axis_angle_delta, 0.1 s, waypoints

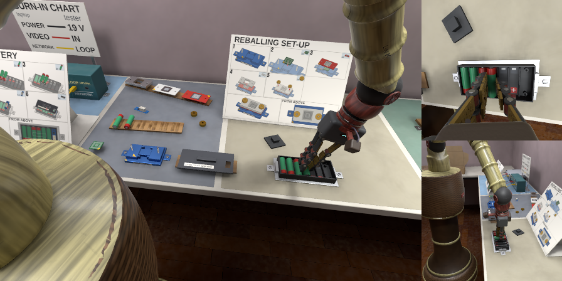R 567 -387 39, -6 24 -97, 28 -93 -25, 17. Base. Camera 19 -302 569, 67 28 -69, 41 -91 2

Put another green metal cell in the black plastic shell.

position: 0.0 0.0 -0.1; rotation: -0.32 -0.94 -0.07 0.1; gripper: 2.9
base: 0.0 0.0 0.0
